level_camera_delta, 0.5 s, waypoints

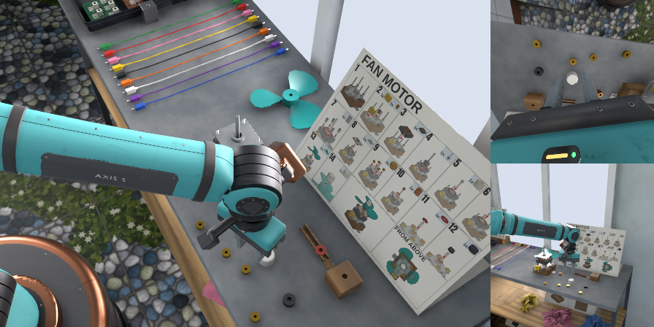R 10 827 406, 0 100 1, -76 -1 65, 32. Camera 926, 0 81 58, 100 0 0

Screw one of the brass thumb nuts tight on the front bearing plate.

R509560403499466500500
